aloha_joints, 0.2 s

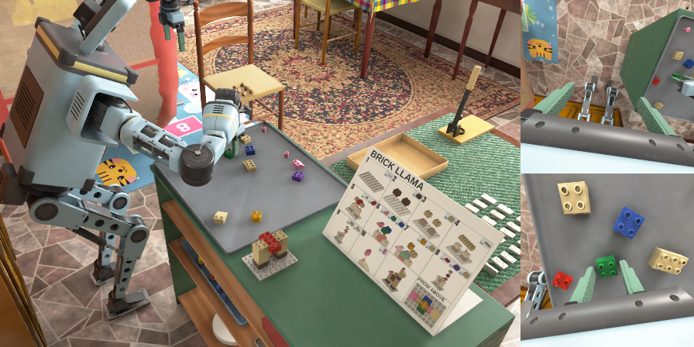R joints 90 64 -56 118 80 -100 30, 449 -332 33, 0 0 -100, 32 -95 0, 43. L joints 156 14 -87 89 123 -101 79, 432 17 317, 0 0 -100, 0 -100 0, 110. Torso joints 333. Base. Camera -220 -1573 1036, 43 66 -62, 84 -54 0
[2.717, 0.249, -1.511, 1.552, 2.145, -1.767, 1.379, 1.00, 1.568, 1.120, -0.969, 2.060, 1.401, -1.751, 0.527, 0.39, 0.333, 0.000, 0.000, 0.000]

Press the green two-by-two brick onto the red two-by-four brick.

[2.717, 0.249, -1.511, 1.552, 2.145, -1.767, 1.379, 1.00, 1.554, 1.120, -0.974, 2.059, 1.387, -1.736, 0.524, 0.39, 0.333, 0.000, 0.000, 0.000]
